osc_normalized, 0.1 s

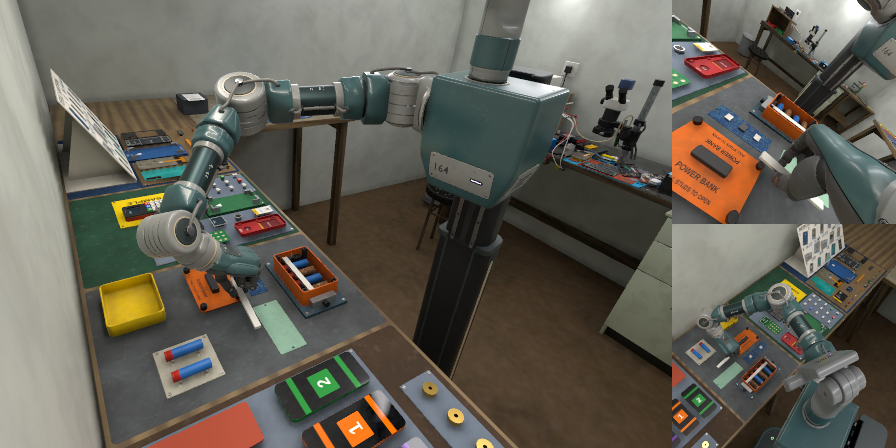R 467 -207 53, -9 -4 -100, -98 15 8, 1, tips 17 36 124, 16 57 126, 7 45 62, -10 43 56, -22 42 51. Base. Camera 792 326 591, -64 -57 -52, -70 71 8

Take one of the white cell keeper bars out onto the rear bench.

[0.010, 0.002, -0.034, 0.000, 0.000, 0.000, 1.00, 0.000, 0.000, 0.000, 0.000, 0.000, 0.000, 0.000, 0.000, 0.000, 0.000, 0.000, 0.000, 0.000, 0.000, 0.000, 0.000, 0.000, 0.000]
